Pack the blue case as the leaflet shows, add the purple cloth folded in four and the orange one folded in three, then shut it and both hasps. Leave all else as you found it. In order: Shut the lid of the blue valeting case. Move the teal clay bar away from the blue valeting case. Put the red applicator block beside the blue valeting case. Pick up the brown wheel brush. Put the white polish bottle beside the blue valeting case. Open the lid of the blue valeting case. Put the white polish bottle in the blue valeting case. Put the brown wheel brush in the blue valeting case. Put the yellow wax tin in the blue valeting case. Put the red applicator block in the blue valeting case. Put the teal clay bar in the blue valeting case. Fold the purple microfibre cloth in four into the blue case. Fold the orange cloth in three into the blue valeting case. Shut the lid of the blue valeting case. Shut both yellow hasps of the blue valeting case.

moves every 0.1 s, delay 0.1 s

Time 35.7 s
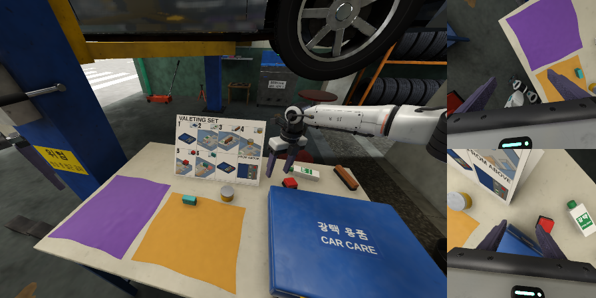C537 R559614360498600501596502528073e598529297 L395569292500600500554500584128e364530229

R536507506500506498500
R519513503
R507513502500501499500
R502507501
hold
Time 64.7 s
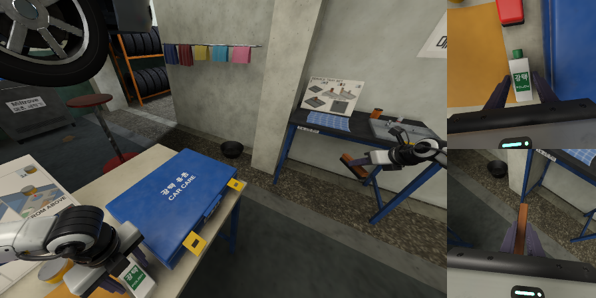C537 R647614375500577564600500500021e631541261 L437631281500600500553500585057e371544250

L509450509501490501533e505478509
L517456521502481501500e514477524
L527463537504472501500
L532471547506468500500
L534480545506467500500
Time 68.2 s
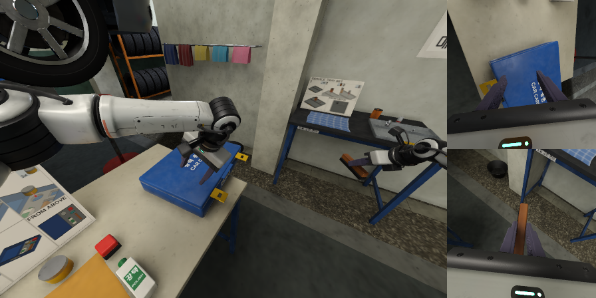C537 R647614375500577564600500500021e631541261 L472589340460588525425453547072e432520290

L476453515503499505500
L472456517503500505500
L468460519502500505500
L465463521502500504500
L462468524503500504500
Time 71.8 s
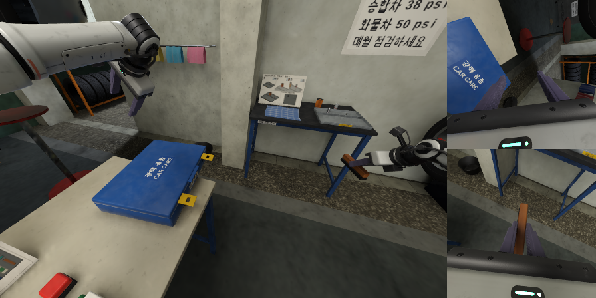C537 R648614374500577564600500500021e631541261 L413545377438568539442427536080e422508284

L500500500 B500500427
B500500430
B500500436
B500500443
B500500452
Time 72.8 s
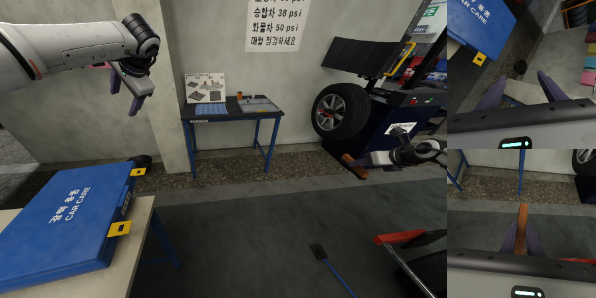C537 R648614375500577564600500500021e631541261 L413545377438568539442427536080e422508284

B524500500
B536500500
B547500500
L500501501500499500500 B554500499
B559500499
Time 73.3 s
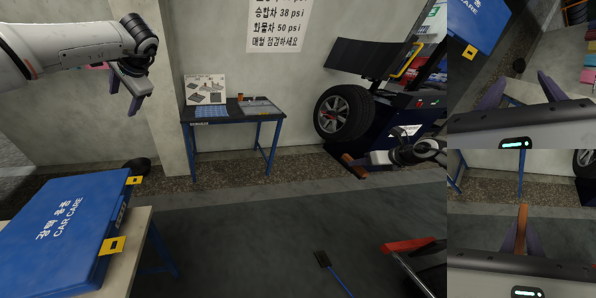C536 R647614375500576564600500500021e631541262 L412544377438568539442427536080e421508284

L500501501 B561500500
B561500500
B557500499
B551500499
B543500500
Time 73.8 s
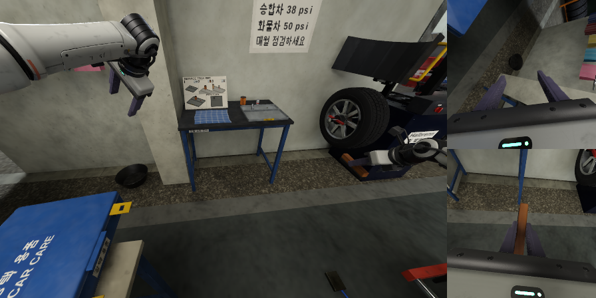C537 R648614375500577564600500500021e631541261 L412545377438568538442427536080e422508283

B533500500
B521500500
hold
hold
hold
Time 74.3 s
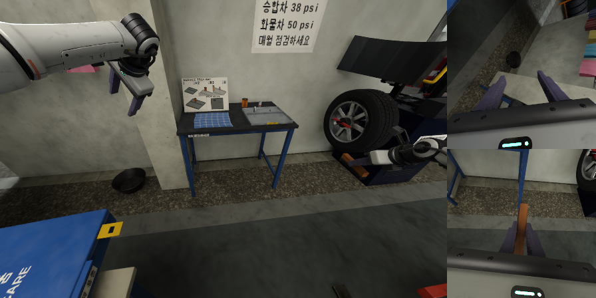C537 R648614375500577564600500500021e631541261 L412545377438568538442427536080e422508283

hold
R499501501
hold
hold
hold
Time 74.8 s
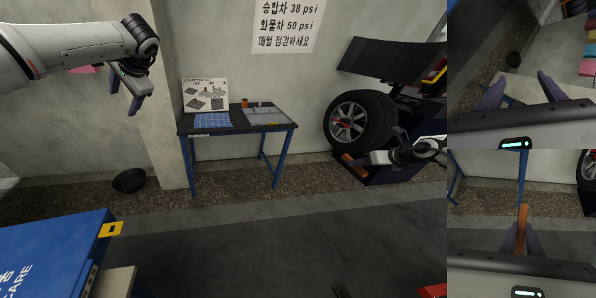C537 R647614375500577564600500500021e631541261 L412545377438568539442427536080e422508284

hold
L489511491500497495520
L477523482500495490500
L468532476500493487500
L464537472500490485500
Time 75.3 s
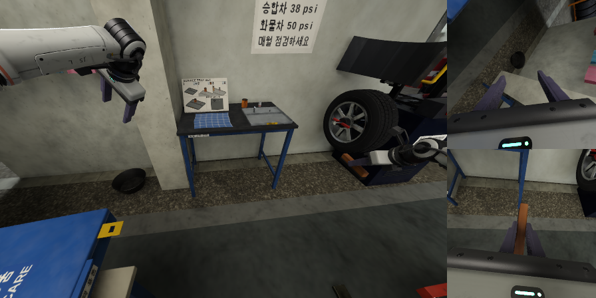C537 R647614375500577564600500500021e631541261 L406551372443574536433433532092e414509281

L463538470500489484500
L463538470499489484500
L463538470498489485500
L463538470497489485500
L463537471497489485500
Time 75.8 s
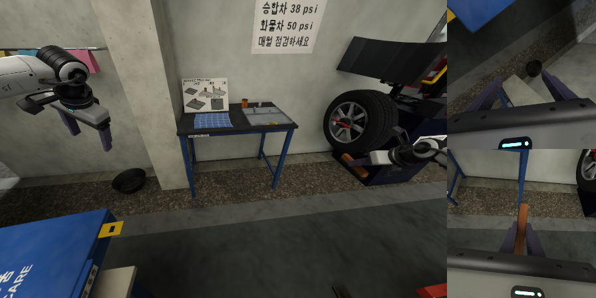C537 R647614375500577564600500500021e631541261 L385573355461589524412456516100e389518269

L463537470497488486500
L463537470496488486500
L463536471496488486500
L463536470495487487500
L464535470495487488500
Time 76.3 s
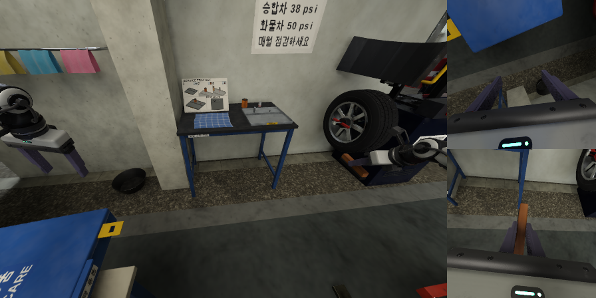C537 R647614375500577564600500500021e631541261 L364593339483598511402483496100e376528257

L468532474495489490500
L473527478495491492500
L480520483496493494500
L486513488498495496500
L492507494499497498500
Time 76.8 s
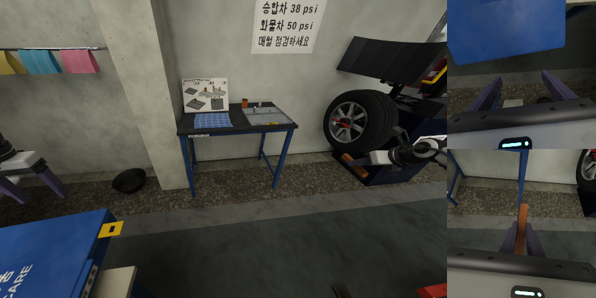C537 R647614375500577564600500500021e631541261 L349608326499600501402499479100e373536254

hold
hold
hold
L500516498
L501534496
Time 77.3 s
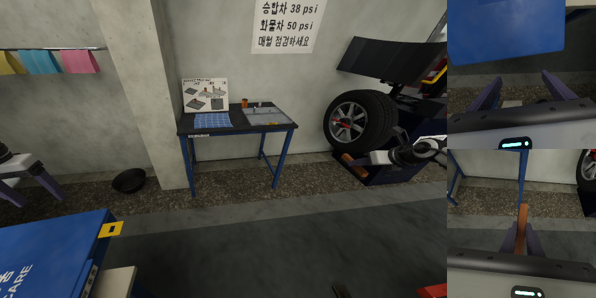C537 R647614375500577564600500500021e631541262 L348610325500600500403500477100e373537255

L501541495
L501539495
L501531494e499509499
L501522493
L502511491
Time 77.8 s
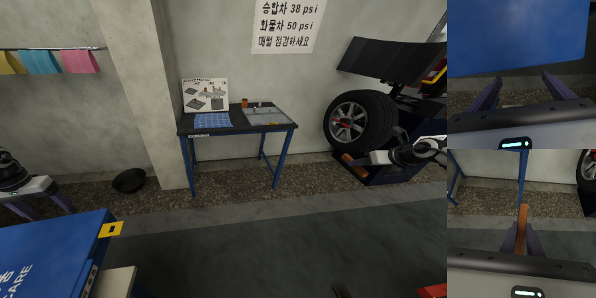C537 R647614375500577564600500500021e631541261 L348630322500600500403500477100e373544254

L503504488
L505500485500501500500
L507499483
L509500481500501499500
L512500475499502499500
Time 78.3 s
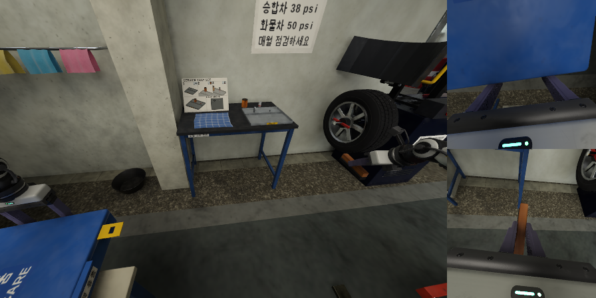C537 R648614375501577564600500500021e631541261 L351632316499600501403500478099e369543245

L513500471
L511500475499502500500
L511500478499503499500
L511501477499503499500
L511500476
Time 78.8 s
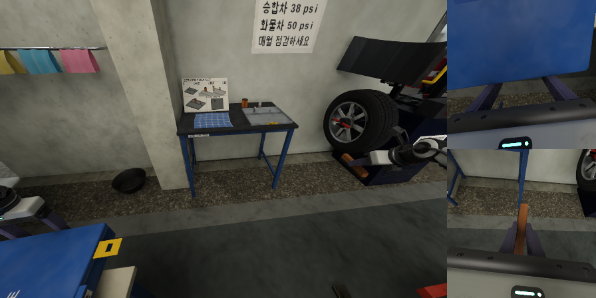C537 R647614375500577564600500500021e631541261 L357632304500600500402500481100e365542233

L511500475500503499500
L511500476500503499500
L511501476499503499500
L511501477
L512501476499503499500
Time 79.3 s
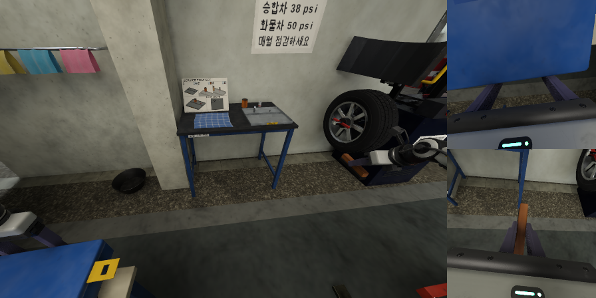C537 R647614375500577564600500500021e631541261 L362632294499600501401499484100e363542222

L512501476
L511501476499503499500
L511501477
L510499480499502499500
L505493493
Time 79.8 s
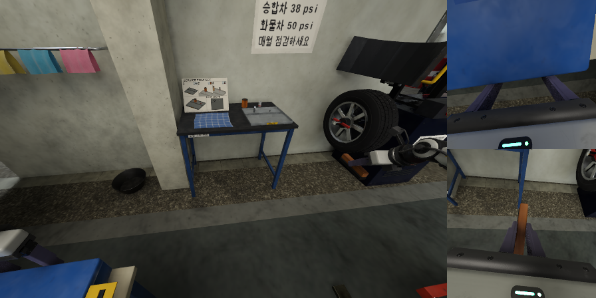C537 R647614375500577564600500500021e631541261 L368632283499600500401500487100e363541212

L501483507
L499469511
L499458506500501500500
L499453502
L500456501
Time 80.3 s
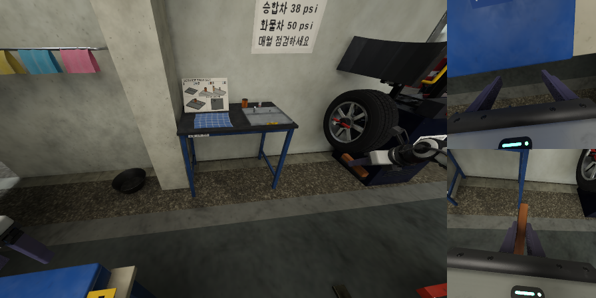C537 R647614375500577564600500500021e631541261 L368616285500600500401500488100e363540211

L500465501
L499475501
L500487501
hold
hold
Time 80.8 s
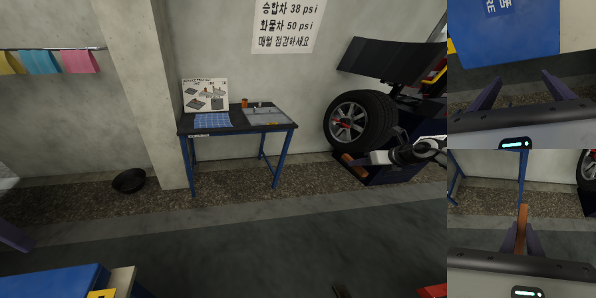C537 R647614375500577564600500500021e631541261 L368602286500600500401500488100e362539211

hold
hold
L516502507501502501510
L534503514501505502500
Re501500500 L547503520501507504500e500495529
L554504523501508504500e503493538
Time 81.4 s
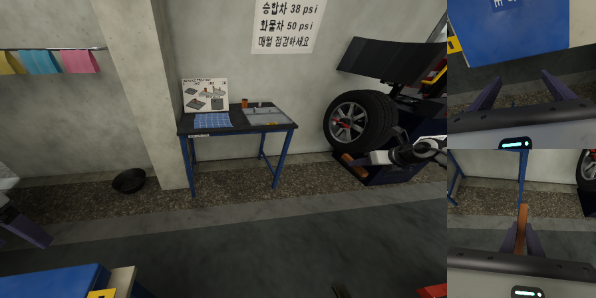C537 R647614375501577564600500500021e631541262 L378603290498600501400498493100e362539215

L557504524501508503500e505493543
L557504524501508503500e509493548
L557503524501508504500
L557503523501508504500
L557504523501508503500
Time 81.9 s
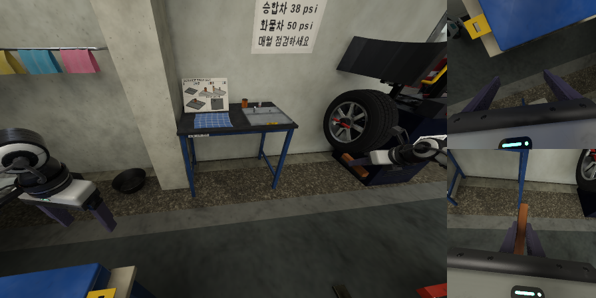C537 R647614375501577564600500500021e631542261 L410605303489599503401489509110e367535241

L557504524501508503500
L557504524501508503500
L557504524501508503500
L557504524500508504500e548496545
L555504523500508504500
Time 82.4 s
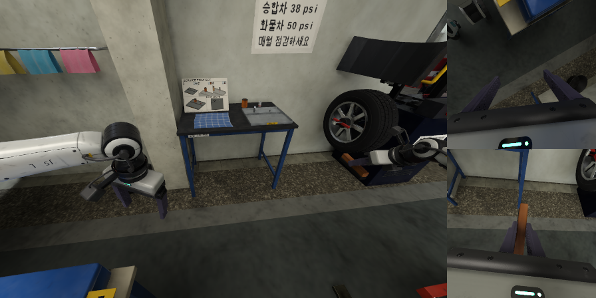C537 R647614375501577564600500499021e631542261 L442607316483598506405482524110e387534271

L551503521501508503500
L544503518501507502500
L533502514501505502500
L523501510501503501500
L512501505
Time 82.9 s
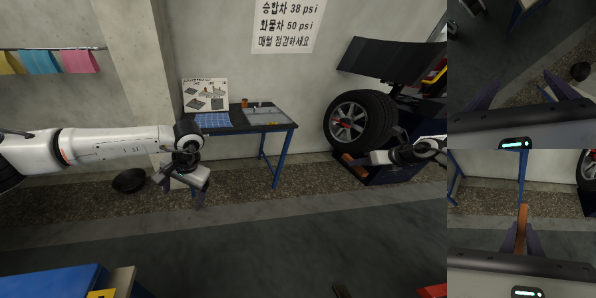C537 R647614375501577564600500500021e631542261 L466609326477597508409476535110e413534287

L503500501500501500500
hold
hold
B499500500
B493500500
L500500500 B481500499
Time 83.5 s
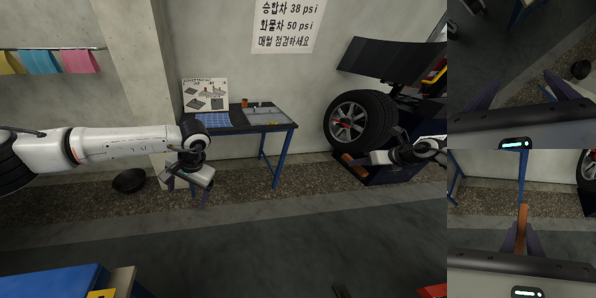C537 R647614375500577564600500500021e631542261 L468609327477597509410476536110e416534288

B468500498
B457500497
B448500497
B442500496
B440500496
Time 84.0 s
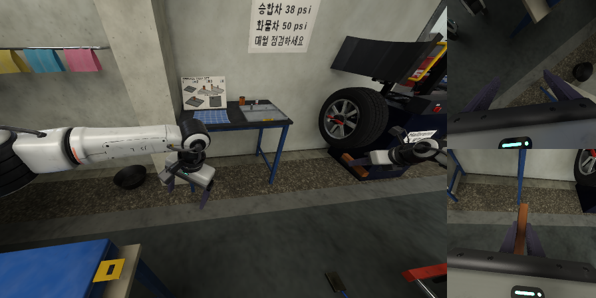C537 R647614375500577564600500500021e631542261 L468609327477597508410476536110e416534288

B440500496
B442501497
B448501497
B457500497
B468500498
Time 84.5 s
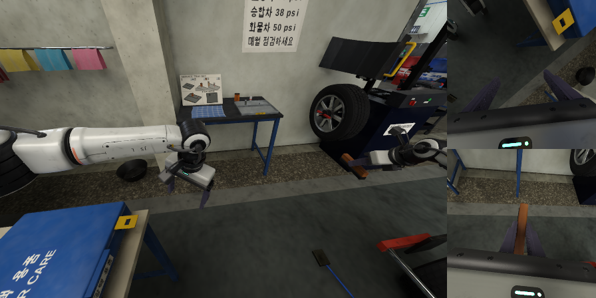C536 R647614375500576564600500500021e631542262 L468609327477597509410476536110e416534289

B480500499
B492500500
B500500507
B502500520
R499500501 B500500535
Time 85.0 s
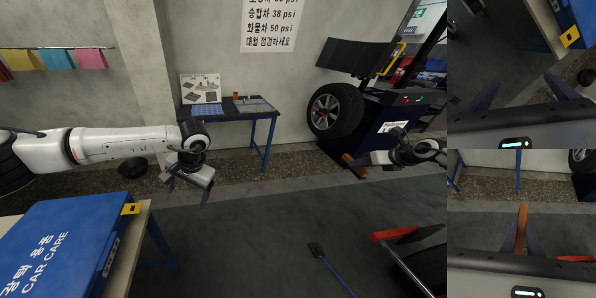C536 R647614375500576564600500500021e631542261 L468609327477597509410475536110e416534289

R498499501 L498500499 B499500547
B499500557
R499500501 B500500564
B500500569
L500500500500499500500 B500500571
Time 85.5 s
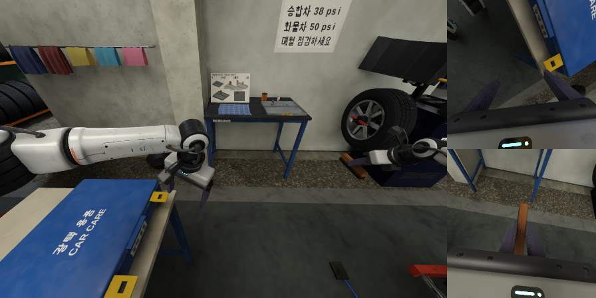C537 R647614375500577564600500500021e631542262 L468609327477597509410476536110e415534288

B499500570
L500499500500500500500 B499500565
B500500558
B501500548
B500500536
